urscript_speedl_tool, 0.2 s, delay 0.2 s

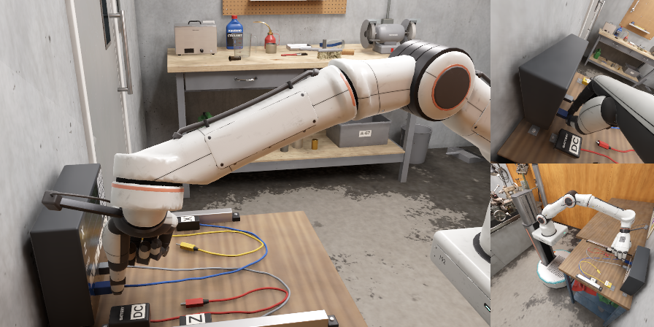R -216 488 619, -23 97 -4, -13 1 99, 0, tips 19 60 176, 22 81 179, 9 62 98, -14 57 88, -30 57 79. Base. Camera 547, 0 40 92, 100 0 0

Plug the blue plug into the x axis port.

speedl(in_tool([-0.057, 0.000, -0.010, 0.00, 0.00, 0.00]), a=5)
rq_move(255)
set_thumb([0.003, -0.034, 0.005])
set_index([-0.001, 0.031, 0.003])
set_middle([0.000, 0.001, 0.012])
set_ring([0.000, 0.000, 0.000])
set_little([0.003, 0.004, 0.008])
set_base([0.002, 0.000, 0.00])
